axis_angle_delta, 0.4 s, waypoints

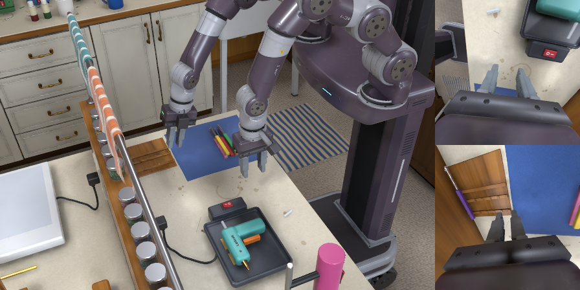R 583 -56 870, 24 0 -97, -97 -2 -24, 18. L 429 173 899, -1 0 -100, 100 2 -1, 40. Base. Camera 823 1033 1780, -25 -72 -64, -93 36 -4

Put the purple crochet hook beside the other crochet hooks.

right position: 11.8 -0.8 -1.8; rotation: -0.01 -1.00 0.01 10.1
left position: 0.0 0.0 0.0; rotation: -0.25 0.96 -0.07 0.1
base: 0.0 0.0 0.0
